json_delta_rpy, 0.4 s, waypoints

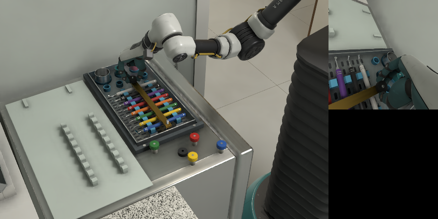R 509 -458 47, 2 -3 -100, 54 -84 3, 13, tips 6 31 123, 25 58 124, 6 62 125, -9 40 59, -21 41 54. Base. Camera 1115 471 901, -46 -59 -67, -78 63 -1

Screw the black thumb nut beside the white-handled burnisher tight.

{"arm": {"position": {"x": -0.9, "y": -1.4, "z": 0.7}, "rotation": {"roll": -0.2, "pitch": 0.2, "yaw": -0.2}, "grip": 0.00, "thumb": {"thumb_x": 19.8, "thumb_y": 28.9, "thumb_z": -11.9}, "index": {"index_x": -3.1, "index_y": -10.9, "index_z": -4.4}, "middle": {"middle_x": -0.1, "middle_y": -15.7, "middle_z": -7.9}, "ring": {"ring_x": -0.9, "ring_y": 1.7, "ring_z": -3.5}, "little": {"little_x": 0.2, "little_y": 0.4, "little_z": -1.9}}, "base": {"forward": -0.1, "left": -0.1, "turn_left": 0.0}}
